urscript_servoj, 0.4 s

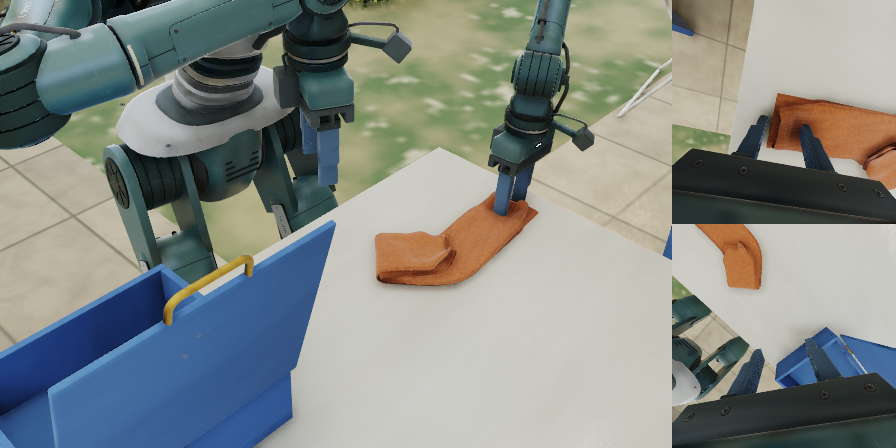R joints 92 37 -79 118 -83 99 14, 374 -111 261, 1 1 -100, 93 -38 0, 57. L joints 88 64 -125 116 74 -53 67, 353 278 15, 1 -10 -100, 19 -98 10, 46. Torso joints 428. Base. Camera 996 -594 768, -62 50 -61, 63 78 0
servoj([1.6053, 0.6527, -1.3824, 2.0573, -1.4512, 1.7338, 0.2356]) # right
rq_move(122) # right
servoj([1.5349, 1.1159, -2.1740, 2.0222, 1.2987, -0.9280, 1.1612]) # left
rq_move(149) # left
set_torso([0.428])
set_base([0.000, 0.000, 0.0000])

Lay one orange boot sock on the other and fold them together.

servoj([1.6051, 0.6518, -1.3826, 2.0542, -1.4513, 1.7341, 0.2336]) # right
servoj([1.5263, 1.1095, -2.1715, 2.0166, 1.2985, -0.9164, 1.1548]) # left
rq_move(168) # left
